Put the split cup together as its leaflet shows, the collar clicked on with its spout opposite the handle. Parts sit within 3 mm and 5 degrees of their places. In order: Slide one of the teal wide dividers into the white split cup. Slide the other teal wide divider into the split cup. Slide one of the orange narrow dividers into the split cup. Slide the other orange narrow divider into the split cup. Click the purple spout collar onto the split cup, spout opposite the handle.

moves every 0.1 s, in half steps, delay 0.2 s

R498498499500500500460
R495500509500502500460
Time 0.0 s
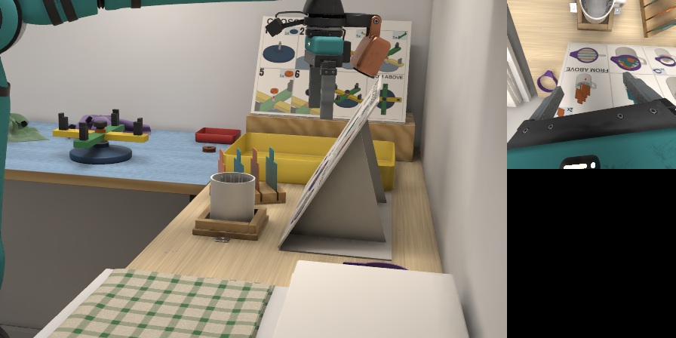C514 R531548551500600500492500600110

R492504523500506500460
R483512545500520500460
R477518568500538500464
R472522586500554500500
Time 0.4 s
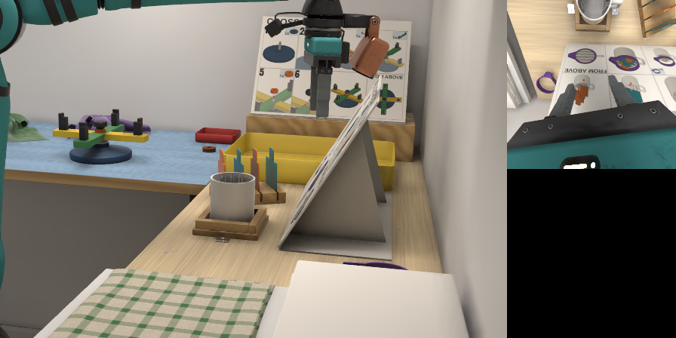C514 R531549553500600500494500600051

R472524594500562500500
R471526596500566500500
R469526595500568500500
R470526593502568499500
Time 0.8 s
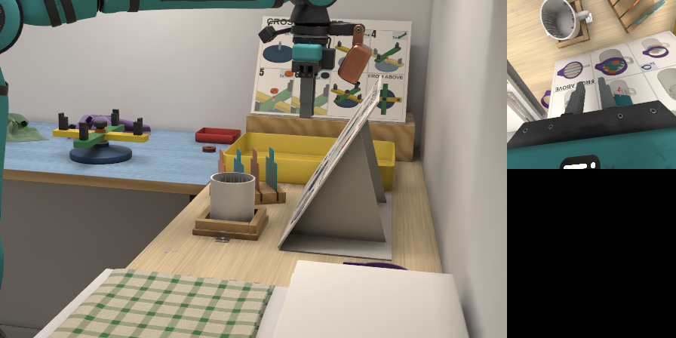C514 R526553568500600499526501597026

R470526593502568499500
R470528591502568501500
R470530593500568500500
R472530592500568500500
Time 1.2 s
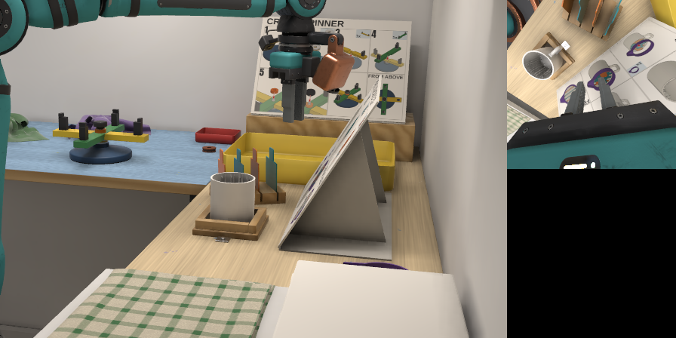C514 R521558585500600500563500578026

R472532592500568500500
R472536584502560501500
R475542576502548501500
R480538557502530501500
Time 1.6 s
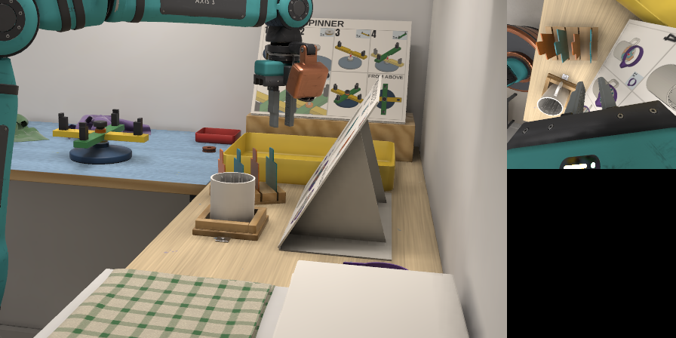C514 R516564601500600499589500545026

R488532536502516501500
R493520517
R496510505
hold
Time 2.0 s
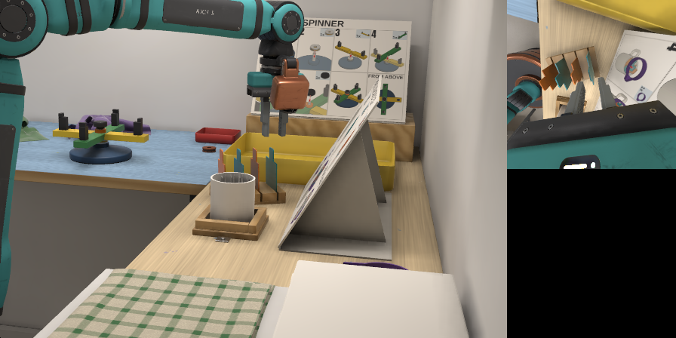C514 R514571611500600499596500528026

hold
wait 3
R497494497
R497494495
hold
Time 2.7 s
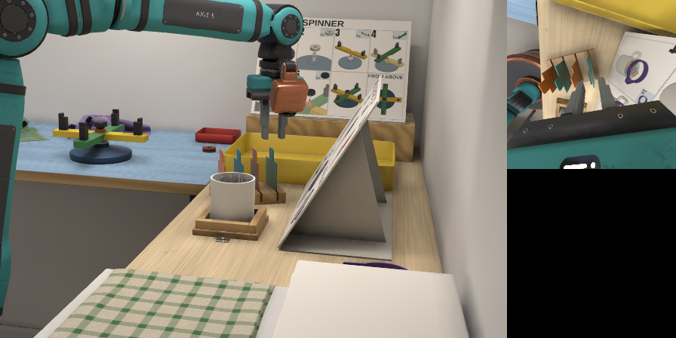C514 R513573612500600500596500528026

hold
hold
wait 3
R499510498
R499522498
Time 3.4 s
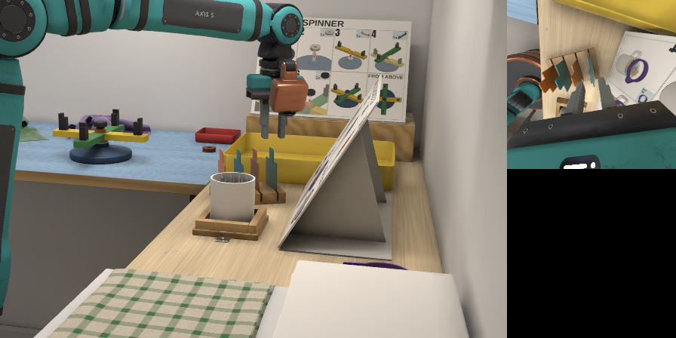C514 R513572611500600500596500528026

R499538498
R499546498
R497542497
R497532497
